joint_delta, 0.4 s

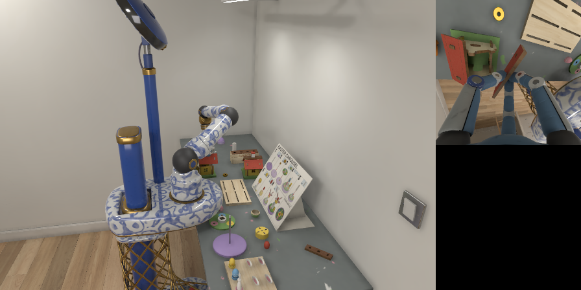R joints -34 67 71 82 -60 89 -142, 237 455 164, 1 -24 -97, -34 -91 22, 2, tips 0 -12 147, 6 5 146, -6 5 146. Torso joints 591. Base. Camera -54 -1261 953, 19 90 -39, 98 -20 -1

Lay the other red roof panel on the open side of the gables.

R389569464328496614311498t500512494i488491491m512492492 B500500500
